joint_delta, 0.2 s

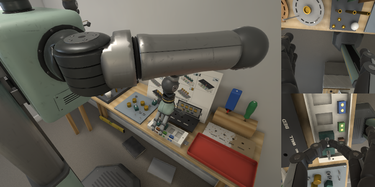R joints 91 44 -126 114 -59 -9 -23, 398 -237 49, -8 0 -100, -100 1 8, 0, tips 0 -10 145, 23 79 145, 0 8 146, -23 78 145. L joints -8 126 13 128 -68 29 -130, 389 387 349, 0 0 -100, 0 -100 0, 126, tips 0 76 145, 23 -74 147, 0 -74 147, -23 -74 147. Torso joints 823. Base. Camera -64 -496 654, 58 54 -61, 64 -77 -6

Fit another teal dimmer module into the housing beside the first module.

R497500499497503497497499t500508497i500500500m500487494r500500499 B500500500
